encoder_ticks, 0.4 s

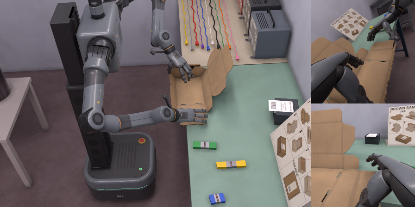R joints -12 68 -36 117 0 -11 102, 461 -210 838, 14 64 -76, 99 -14 6, 96, tips 16 -36 107, 32 128 107, 6 130 109, -20 130 105. L joints 81 64 -117 135 4 -38 94, 412 18 901, 3 -9 -100, -75 66 -8, 96, tips 17 17 119, 29 -108 123, 6 -112 122, -18 -112 119. Torso joints 684. Base. Camera 406 -1508 2181, -6 72 -69, 100 1 -7
1914,2827,1636,3383,2043,1923,3206,96,16,-36,107,32,128,107,6,130,109,-20,130,105,2973,2779,711,3579,2092,1610,3117,96,17,17,119,29,-108,123,6,-112,122,-18,-112,119,684,0,0,2048

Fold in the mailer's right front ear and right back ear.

1915,2827,1635,3382,2043,1923,3205,96,16,-36,107,32,128,107,6,130,108,-20,129,105,2915,2733,760,3641,2112,1379,3259,96,17,18,119,29,-111,121,6,-112,122,-18,-111,118,684,0,0,2048
